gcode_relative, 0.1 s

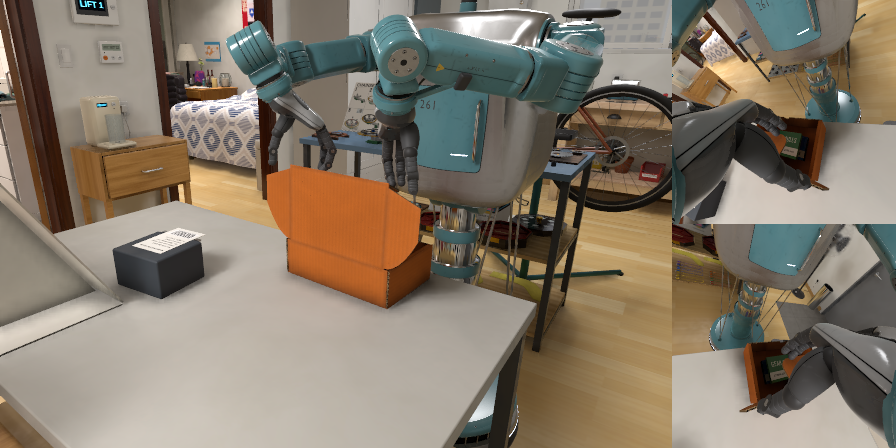R 510 -113 221, 1 -20 -98, -71 68 -15, 80, tips 15 -1 124, 21 94 126, 4 94 126. L 506 123 220, 0 20 -98, 69 71 14, 79, tips 15 0 125, 21 -94 126, 4 -93 125. Base. Camera 1159 505 415, -73 -59 -34, -63 78 1

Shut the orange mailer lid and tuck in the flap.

T1 G91 G1 X0.5 Y-0.4 Z-3.1 A3.6 B0.3 C0.3 S79.1
T2 G91 G1 X1.0 Y0.5 Z-2.8 A-3.8 B0.0 C-0.2 S77.7
